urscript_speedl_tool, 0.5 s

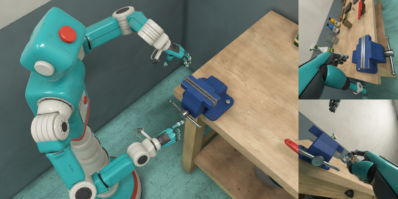R 39 952 492, 58 60 55, 65 -75 13, 0, tips 22 52 62, 19 72 80, 3 27 42, -6 25 39, -15 25 36. L 43 810 660, 0 100 0, -100 0 5, 63, tips 10 8 81, 14 -69 82, 3 -70 83, -8 -70 80, -19 -69 68. Camera 1909, -5 84 54, 100 6 0

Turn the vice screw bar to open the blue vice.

speedl(in_tool([-0.003, -0.016, 0.056, -0.28, 0.18, -0.15]), a=5) # right
rq_move(255) # right
set_thumb([0.000, 0.000, 0.000]) # right
set_index([0.000, 0.000, 0.000]) # right
set_middle([0.000, 0.000, 0.000]) # right
set_ring([0.000, 0.000, 0.000]) # right
set_little([0.000, 0.000, 0.000]) # right
speedl(in_tool([-0.001, -0.001, 0.000, 0.00, 0.00, 0.00]), a=5) # left
rq_move(0) # left
set_thumb([0.000, 0.000, 0.000]) # left
set_index([0.000, 0.000, 0.000]) # left
set_middle([0.000, 0.000, 0.000]) # left
set_ring([0.000, 0.000, 0.000]) # left
set_little([0.000, 0.000, 0.000]) # left
